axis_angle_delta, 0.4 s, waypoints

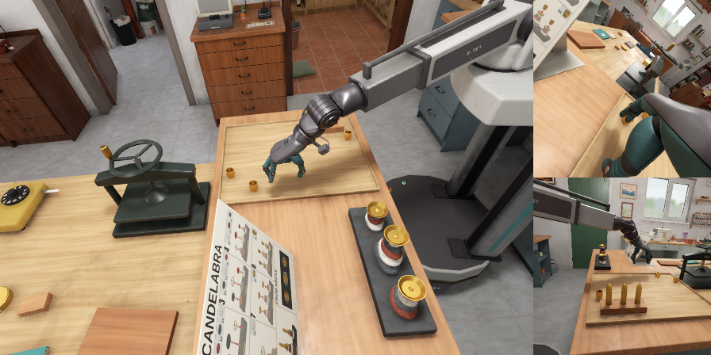R 675 373 897, 0 0 -100, 97 24 0, 74, tips 15 3 122, 24 92 122, 6 92 123, -8 32 78, -18 32 70. Base. Camera 580 977 1532, 17 -67 -72, -98 -15 -9

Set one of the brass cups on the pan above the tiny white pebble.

position: 11.8 -4.9 -1.7; rotation: 0.00 -0.26 0.97 1.0; gripper: 7.4; thumb: 0.0 -0.1 0.0; index: 0.0 -0.1 0.0; middle: 0.0 0.0 0.0; ring: 0.0 0.0 -0.1; little: 0.1 0.1 0.1
